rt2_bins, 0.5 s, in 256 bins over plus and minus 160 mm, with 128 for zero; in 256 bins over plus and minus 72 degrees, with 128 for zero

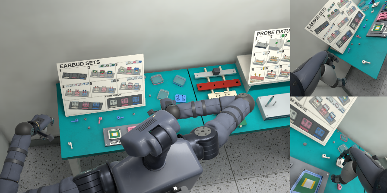R 413 -257 51, -1 0 -100, 95 -31 -1, 40, tips 15 9 124, 15 85 125, 6 43 74, -10 40 66, -21 39 60. L 482 310 128, 0 -1 -100, -74 67 -1, 40, tips 15 -9 124, 15 -85 125, 6 -43 74, -10 -40 66, -21 -39 60. Base. Camera -299 273 1659, 44 -26 -86, -39 -92 7

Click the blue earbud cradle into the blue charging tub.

0 163 48 127 128 128 122 149 128 128 128 128 128 128 128 128 128 128 128 128 128 128 128 128 128 128 128 128 128 147 128 128 128 128 128 128 128 128 128 128 128 128 128 128 128 128 128 128
